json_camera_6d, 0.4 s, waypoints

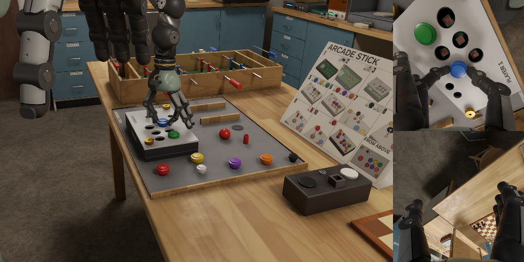R -95 -56 317, -2 90 43, 23 -42 88, 126, tips 0 -75 145, 23 74 147, 0 74 147, -23 74 147. L -97 -35 1056, -6 94 33, -95 -16 27, 27, tips 0 23 145, 23 -89 140, 0 -21 146, -23 -81 144. Base. Camera 507, 2 -90 -44
{"right": {"position": [-0.095, -0.056, 0.317], "rotation": [-0.972, -0.123, 0.201, 0.234, -0.418, 0.878], "gripper": 0.126, "thumb": [0.000, -0.075, 0.145], "index": [0.023, 0.074, 0.147], "middle": [0.000, 0.074, 0.147], "ring": [-0.023, 0.074, 0.147]}, "left": {"position": [-0.097, -0.035, 1.056], "rotation": [-0.310, 0.291, -0.905, -0.949, -0.157, 0.274], "gripper": 0.027, "thumb": [0.000, 0.023, 0.145], "index": [0.023, -0.089, 0.140], "middle": [0.000, -0.021, 0.146], "ring": [-0.023, -0.081, 0.144]}, "base": [0.000, 0.000, 0.000]}

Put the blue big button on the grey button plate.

{"right": {"position": [-0.095, -0.056, 0.317], "rotation": [-0.972, -0.122, 0.201, 0.234, -0.418, 0.878], "gripper": 0.126, "thumb": [0.000, -0.075, 0.145], "index": [0.023, 0.074, 0.147], "middle": [0.000, 0.074, 0.147], "ring": [-0.023, 0.074, 0.147]}, "left": {"position": [-0.097, -0.032, 1.056], "rotation": [-0.310, 0.291, -0.905, -0.949, -0.157, 0.274], "gripper": 0.013, "thumb": [0.000, 0.022, 0.145], "index": [0.023, -0.090, 0.140], "middle": [0.000, -0.020, 0.146], "ring": [-0.023, -0.080, 0.144]}, "base": [0.000, 0.000, 0.000]}
